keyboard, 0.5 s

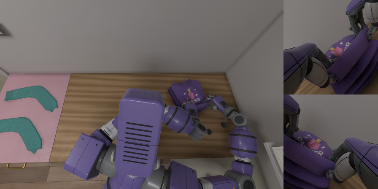R 441 814 364, -23 90 37, -31 -43 85, 5, tips 12 38 123, 22 58 125, 4 58 126, -12 51 122. L 304 814 321, -5 91 40, -11 39 -91, 4, tips 17 -39 123, 20 -59 125, 4 -57 125, -12 -53 122. Base. Camera 903, 3 89 46, 100 -3 0

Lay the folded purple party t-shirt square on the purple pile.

R> f1 s3 k1 x5 thumb -2 -11 5 index 0 7 3 middle 0 6 2 ring 0 4 0 L> d1 f1 s3 k1 l1 x4 thumb 0 1 0 index 0 -1 0 middle 0 -2 1 ring 0 -4 0
